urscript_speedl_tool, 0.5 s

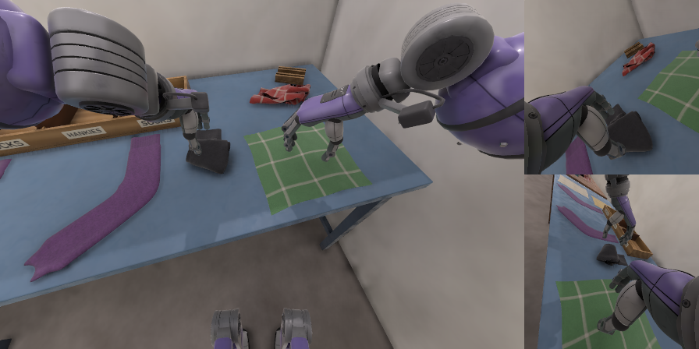R 97 270 260, 0 100 0, -90 0 43, 62, tips 15 9 124, 21 86 125, 4 86 125, -13 86 121. L -137 265 298, 0 100 7, 1 7 -100, 60, tips 15 -9 125, 21 -84 125, 4 -84 125, -12 -85 122. Base. Head 0 54. Camera 373, 0 81 59, 100 0 0

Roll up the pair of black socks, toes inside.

speedl(in_tool([0.000, 0.000, 0.000, 0.00, 0.00, 0.00]), a=5) # right
rq_move(91) # right
set_thumb([0.000, 0.000, 0.000]) # right
set_index([0.000, 0.000, 0.000]) # right
set_middle([0.000, 0.000, 0.000]) # right
set_ring([0.000, 0.000, 0.000]) # right
speedl(in_tool([-0.006, 0.013, 0.039, 0.29, 0.04, 0.19]), a=5) # left
rq_move(113) # left
set_thumb([0.000, -0.005, 0.000]) # left
set_index([0.000, 0.006, 0.000]) # left
set_middle([0.000, 0.004, 0.000]) # left
set_ring([0.000, 0.004, 0.000]) # left
set_base([0.000, 0.000, 0.000])
set_head([0.00, 0.00])
